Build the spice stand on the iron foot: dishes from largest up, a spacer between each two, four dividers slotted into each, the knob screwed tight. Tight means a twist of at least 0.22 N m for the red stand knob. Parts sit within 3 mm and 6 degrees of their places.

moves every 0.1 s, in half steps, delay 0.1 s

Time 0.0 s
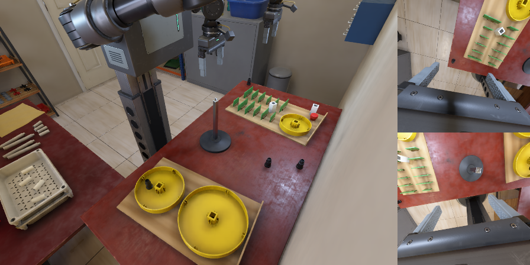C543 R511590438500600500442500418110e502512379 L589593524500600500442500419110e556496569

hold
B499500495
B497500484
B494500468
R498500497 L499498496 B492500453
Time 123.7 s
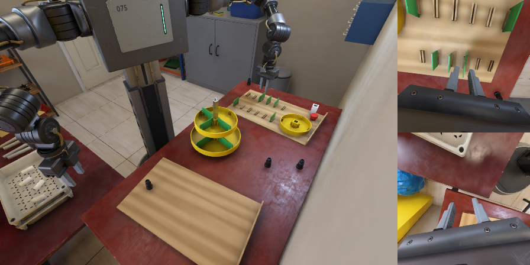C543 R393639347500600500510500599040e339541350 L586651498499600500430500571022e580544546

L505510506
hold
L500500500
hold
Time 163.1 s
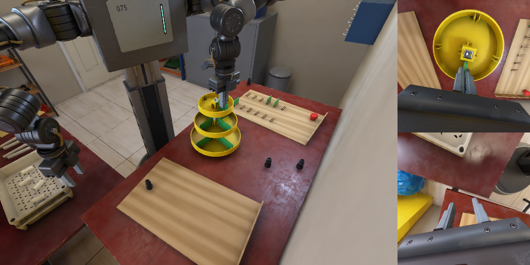C543 R393639347500600500510500599040e339541350 L521615410500600500578500562002e568519437

hold
hold
hold
hold
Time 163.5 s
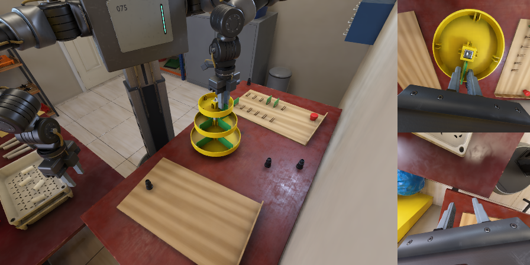C543 R393639347500600500510500599040e339541350 L521615410500600500578500562016e568519437

L500486500
L501472502500502500500
L505462506500504500500
L513460518500508500506
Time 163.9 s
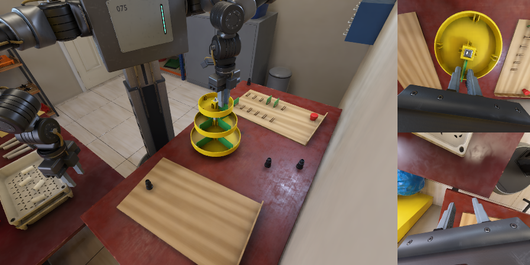C543 R393639347500600500510500599040e339541350 L521612410500600500579500562016e568517438

L531472537500518500500
L547490558500528500500
L558506574500536500500e551502577
L562518581502542499500e552510581
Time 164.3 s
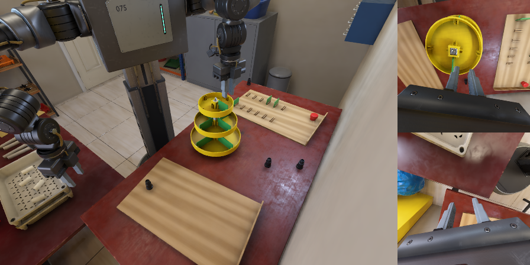C543 R392639347500600500510500599040e339541350 L526606417500600500586500551022e574513448

L558530584502544499500
L551540584502544499500
L544550582500546500500
L539558578500546500500
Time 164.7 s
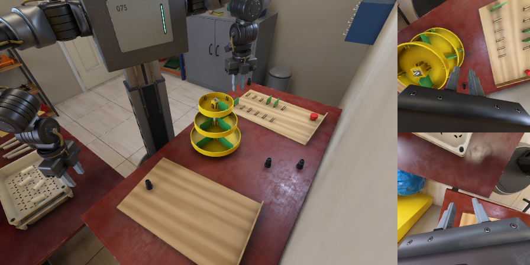C543 R393639347500600500510500599040e339541350 L539612435500600500598500521022e585519466

L534564581500544500500
L528566579500544500500
L522564581502544499500e515554575
L514564584502544499500
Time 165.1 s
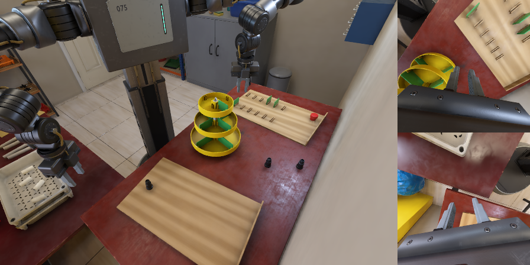C543 R393639347500600500510500599040e339541350 L546626453499600500599501487022e591533485

L507558584499542498500e505542582
L502556588498542501500
L497554588500542500500
L496554587500538500500e483548609
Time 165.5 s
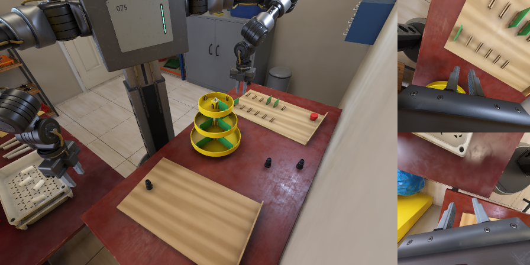C543 R393639347500600500510500599040e339541350 L548639471500600500590500456022e592543504

L497550571500532500500
L497546557500526500500
L498536531499516498500
L499526516
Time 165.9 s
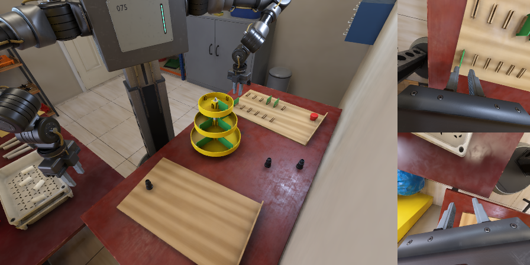C543 R393639347500600500510500599040e339541350 L547650487500600500576500435022e589550522

L501512504500502500500
hold
hold
hold
